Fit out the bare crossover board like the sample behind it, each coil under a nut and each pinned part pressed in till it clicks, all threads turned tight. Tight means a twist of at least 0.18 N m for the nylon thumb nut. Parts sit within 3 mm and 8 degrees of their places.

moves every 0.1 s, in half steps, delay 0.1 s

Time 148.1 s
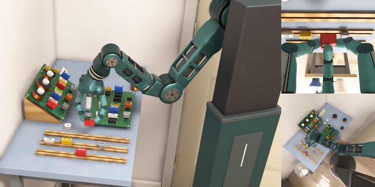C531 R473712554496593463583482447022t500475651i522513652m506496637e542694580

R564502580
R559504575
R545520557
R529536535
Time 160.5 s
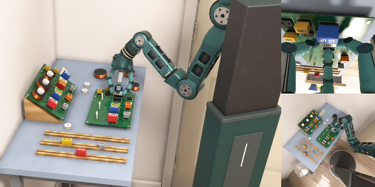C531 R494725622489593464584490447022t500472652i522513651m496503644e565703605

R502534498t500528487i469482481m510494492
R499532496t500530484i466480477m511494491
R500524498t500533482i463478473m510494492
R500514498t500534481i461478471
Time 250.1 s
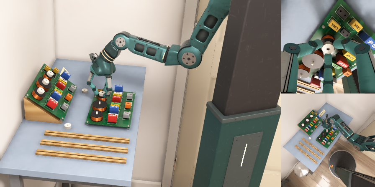C531 R479723616499600500600500506027t500478652i519511652m481511652e560666599

hold
hold
R498500500500484500500m499501500
R498500500500464500500
R500500502502432498500
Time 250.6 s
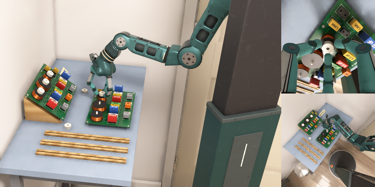C531 R479723616500600500599500511030t500477652i520512652m480511652e560666600

R500502502502404498500
R498500500500392500500
R498500500498388500500
R498500502500388500500
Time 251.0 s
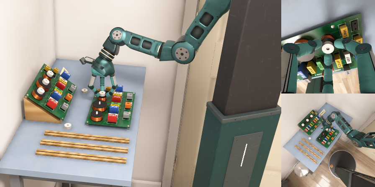C531 R479723616500600501574499567030t500477652i520512652m480512652e553663604

R498498502500388498500
R500498500500388498500
R498498500500388498500
R500500498500388498500
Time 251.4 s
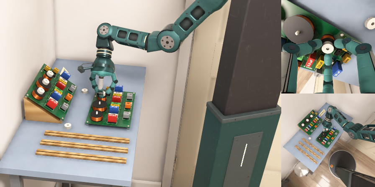C531 R479723617500600501499499600030t500477652i520512652m479512652e539655610

R500500498500388498500
R500500498500388500500
R500498500500390500500
R500498498500390498500
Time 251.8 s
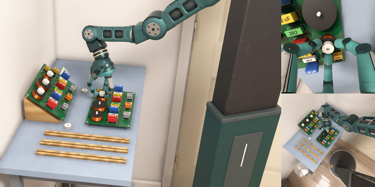C531 R478723617499600501425499566030t500477652i520512652m479512652e525644610

R500498498500388498500
R500500498500388500500
R502502500502388500500
R502500500502388500500
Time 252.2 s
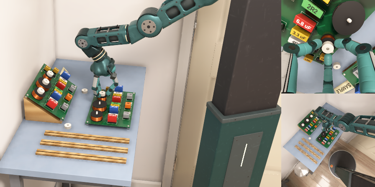C531 R478723616499600500401499490030t500477652i520512652m479512652e521641604

R502500500502388500500
R502500500502388500500
R502500500502388498500
R502500500500388498500
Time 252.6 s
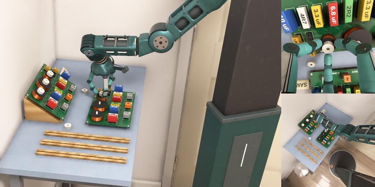C531 R478723616499600500441500419030t500477652i520512652m479512652e533652597

R502500500500390500500
R502500500500388500500
R502500500500388500500
R502500502500390500500
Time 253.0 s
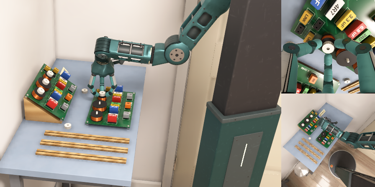C531 R478723616500600500521500402030t500477652i520512652m479512652e548662595

R502502502500394502500t500502500i498499500m501499500
R500502502500420502500t500504500i497498500m503498500
R498500502502450502500t500504500
R498500500500476500500t500504500i496498500m503498500
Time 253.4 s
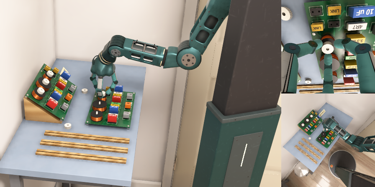C531 R479723616500600500581500441027t500479652i519511652m480511652e558666596

R502502500500500500500t500504500i496498500m503498500
R502502500500544500500t500499500i501500500m503498500
R502502498500586500500t500502499i498499499m502499499
R500502498500606500500t500507497i492496496m507496496
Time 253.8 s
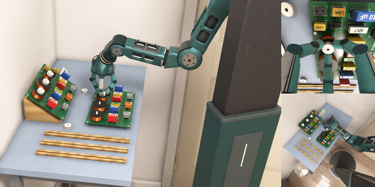C531 R478723617500600501579501439022t500481653i517510653m483510652e558666596

R498500500500610500500t500513494i486492493m512493493
R500498500500610500500t500514494i486492493
R500498500500610500500t500513494m512493494
R500498500500610500500
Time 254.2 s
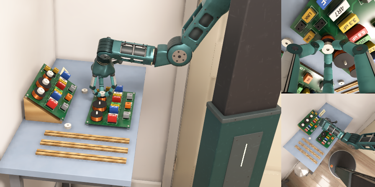C531 R479724616500600500512500401019t500482652i515509652m484509651e547661595

R500498500500610500500
R500498500500608500500
R500498500500608500500
R500498500500608500500
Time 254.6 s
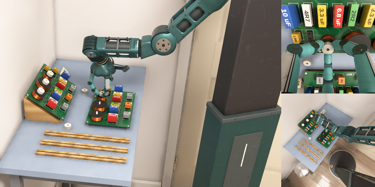C531 R478724616500600501436500423019t500482652i515509652m484509651e532651597

R500498502500610500500
R500498502500610500500
R500498502500608502500t500511495i489493494m510493495
R500498502500608502500t500512495i488492493m512492494
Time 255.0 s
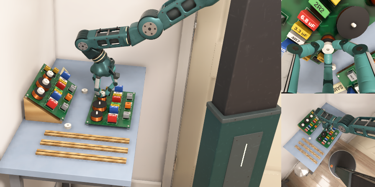C531 R478724616500600501400500494019t500482652i515509652m484509651e521640604

R500498502498610502500t500512494i488491493m512492493
R500498502498610502500i488491493m512492493
R500498500498608502500i488491493m511492493
R500498500500608502500i488491493m511492494
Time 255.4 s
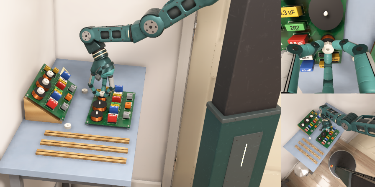C531 R478724616500600501427499569019t500482652i515509652m485509651e525644610

R500498500500610502500i488491493m511492494
R500498500498610502500i488491493m511492494
R500498500498608502500i488491493m511492493
R502498500500610500500i488491493m511492493
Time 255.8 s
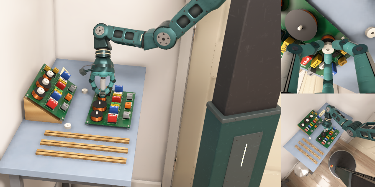C531 R478724616500600501500499600019t500482652i515509652m484509652e539655610

R502498500500610500500i488491493m511492493
R502498500500608502500i488491493m511492494
R502498500500608502500t500509496i491493495m508494496
R502498500500610502500t500503499i497498499m503498499
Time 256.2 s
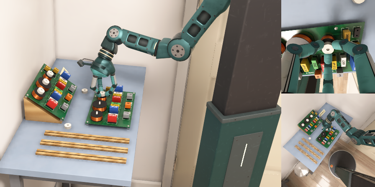C531 R478724617501600501573499569019t500482652i515509652m485509651e553663605

R500498500500602502500t500499500i501500500m499500500
R500498500500564502500t500499500i501501500
Rt500499499i502501499m499501499
Rt500498499m499501499
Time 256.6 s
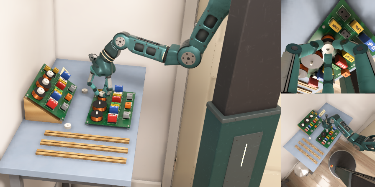C531 R478723617499600500600501508023t500480653i517510652m483510652e560666600

Ri501501500
R500500498500498500500m499501500
R500500498500484500500
R502498500500466498500i501501500
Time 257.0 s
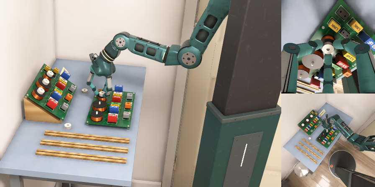C531 R478723617499600500600501507026t500478652i518510652m481511651e560666599

R502500502502434498500t500499500
R500502502502404498500t500499501m499500501
R498500500500390500500t500499501i501501501
R498498500498388500500m499501501
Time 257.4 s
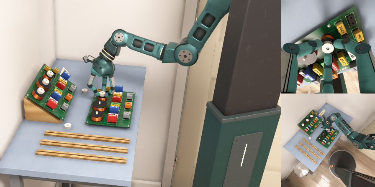C531 R479723616501600501586499551028t500477652i519511652m481511652e556665603

R498500500498388498500
R498500500500388498500
R500498500500388500500
R500498500500390500500
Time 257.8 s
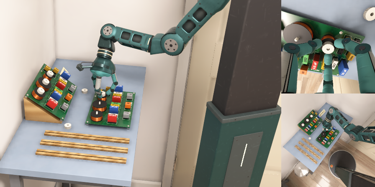C531 R478723616500600501520499598030t500477653i520512653m480512652e543657609

R500498500500390498500
R500500500500388498500
R498500498500388498500
R500498498500388498500
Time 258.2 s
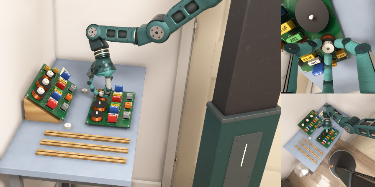C531 R479723617499600501441499581030t500477653i520512653m480512652e528646611

R500498498500388500500
R502500498500388500500
R502500498502388500500
R500500500502390500500
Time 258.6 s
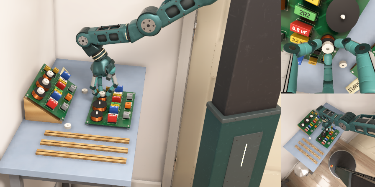C531 R478723616499600500400499510030t500477653i520512653m480512652e521640606

R502500500502390498500
R502500500502388498500
R502500500500388500500
R502500500500388500500
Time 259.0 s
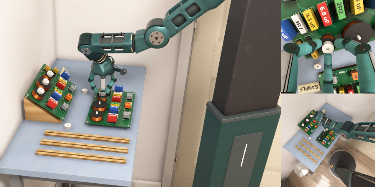C531 R478723616500600500426500433030t500477653i520512653m480512652e529649598

R502500500502388500500
R502500500502388500500
R502502500500390500500
R502502500500390500500
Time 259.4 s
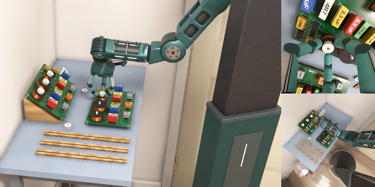C531 R478723616500600500500500400030t500477653i520512653m480512652e544660595

R502500500500388500500
R500500502500394500500t500503500i497498500m502499500
R500500502500420502500t500505500i495497500m504497500
R500502502500450502500t500505500i495497500
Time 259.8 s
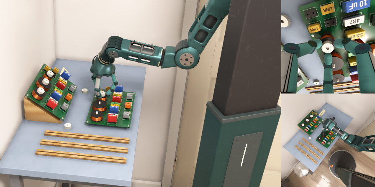C531 R478723616501600500573500431029t500477653i520511653m480511653e557665596

R500502502500476500500t500502500i496498500m505497500
R500502500500500500500t500503498i495497497m503498498
R500504500500544500500t500508496i490494494m509495495
R500504500500586500500t500512494i485491491m514492492
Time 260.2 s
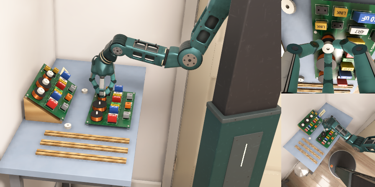C531 R479723616500600500586501449022t500480653i517510653m483510653e559666597

R500502500500606500500t500511495i487492493m512493493
R500500498500610500500t500511495i486492493m513492493
R500500498500610500500
R500500500500610500500
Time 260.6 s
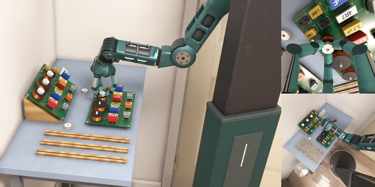C531 R479724616500600500532500405019t500482652i515509652m484509652e550663595

R500500500500608500500i487492493m513492493
R498500500500608500500t500509496i489493494m511493494
R498500500500610500500t500508497i491494495m509494495
R500500500500610500500m509494495
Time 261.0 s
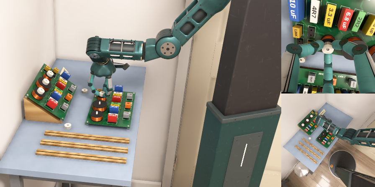C531 R478724616500600501453500412019t500482652i515509652m484509652e535654596

R500500500500608500500t500509496i489493494m511493494
R500500500498608500500t500508497i491495496m509494496
R500500502498610500500m509494495
R500500502500610500500m509494495
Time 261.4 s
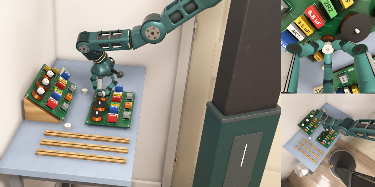C531 R478724616500600501404500474020t500482652i515509652m484509652e523643602

R500500500500610500500
R500500500500610502500t500509496i490494495m510493495
R500500502500610502500t500508496m510493495
R500500502498608502500m510493495
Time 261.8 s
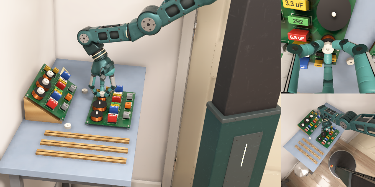C531 R478724616500600501415499553020t500482652i515509652m484509652e523641609

R500500500498608502500m509493495
R500500500500610500500t500510496i489493494m511492494
R502500500500610500500t500511495i487492493m512491493
R502500500500610502500t500507497i491495496m509493495
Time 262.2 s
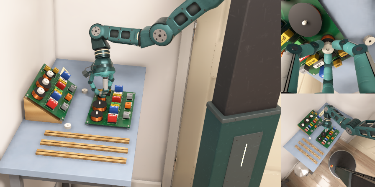C531 R478724616500600501480499598020t500482652i515509652m484509652e535652611

R502500500500608502500m509493495
R502500500500608502500m509493495
R502500500500610500500m509493496
R502500500500608500500t500506497i493495496m507495496
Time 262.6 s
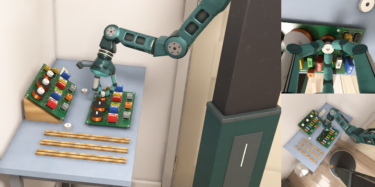C531 R478724617500600501557499582020t500482652i515509652m484509652e550662606

R502500500500606502500t500502499i497498499m502498499
R500500500500600502500t500499500i501500500m499500500
R500500498500566502500t500499500i501501500m499501500
R500500498t500498500i502501500m499501500
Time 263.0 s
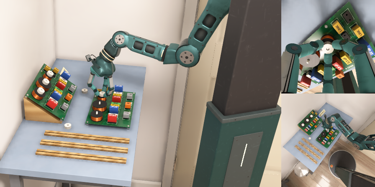C531 R479723617500600501598500517022t500480652i516509652m483510652e559666600

R500500500500504500500t500498500i502501500m498501500
Rt500498500
R500500500500498500500i502501500
R502500500500486500500t500499500i502501500m499501500
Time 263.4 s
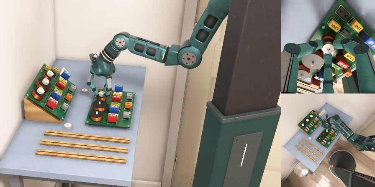C531 R478723617500600500600500506026t500478652i518511653m481511652e560666599

R502498500500468500500t500499500
R502498500500438498500
R500500500500410498500
R498500500500398500500
